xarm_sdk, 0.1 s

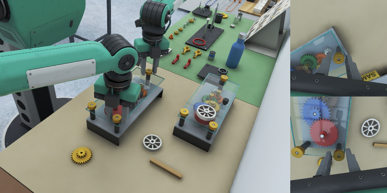R 560 -184 107, -1 0 -100, 97 26 -1, 33. L 513 70 108, 1 -1 -100, 63 78 0, 33. Base. Camera 843 -570 605, -35 67 -65, 85 52 9
right.set_servo_cartesian([560.1, -183.9, 107.3, -179.5, -0.2, 105.1])
right.set_gripper_position(255)
left.set_servo_cartesian([513.1, 69.8, 107.9, 179.9, 0.8, 140.9])
left.set_gripper_position(254)
base.move(0.0, 0.0, 0.0)

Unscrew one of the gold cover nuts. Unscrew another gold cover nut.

right.set_servo_cartesian([560.5, -184.2, 107.3, -179.4, -0.3, 80.6])
left.set_servo_cartesian([513.2, 69.5, 107.0, 180.0, 0.7, 116.4])
